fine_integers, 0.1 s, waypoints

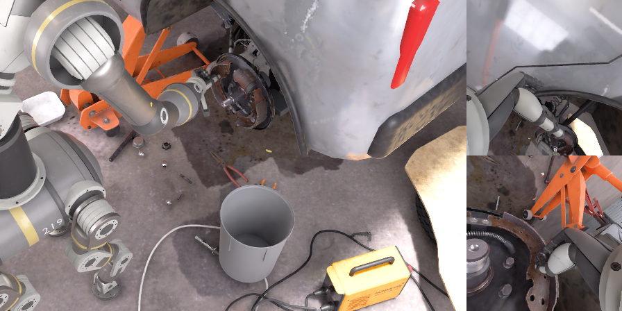R 750 -7 507, 99 0 -13, -7 82 -56, 6, tips 12 26 104, 13 53 106, 5 37 63, -8 34 56, -18 33 50. L 562 182 850, 54 -80 -26, -82 -57 3, 81, tips 13 10 103, 18 -89 104, 3 -89 105, -11 -90 102, -24 -88 86. Camera -178 -1057 1915, 43 43 -79, 75 -66 4
75035,-726,50690,-5079,16417,-4491,604,1226,2641,10438,1259,5348,10587,532,3662,6261,-829,3353,5560,-1773,3275,5028,56153,18187,84994,18866,-9642,14204,8060,1261,1028,10332,1775,-8898,10427,333,-8947,10526,-1056,-9014,10208,-2360,-8786,8575

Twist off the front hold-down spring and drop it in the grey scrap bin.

75104,-744,50761,-5118,16391,-4531,0,1518,4708,9607,1708,3005,9554,532,3670,6020,-829,3353,5360,-1773,3275,4828,56125,18196,85017,18827,-9664,14265,8060,1260,1028,10332,1775,-8898,10428,333,-8947,10526,-1057,-9014,10208,-2361,-8786,8575
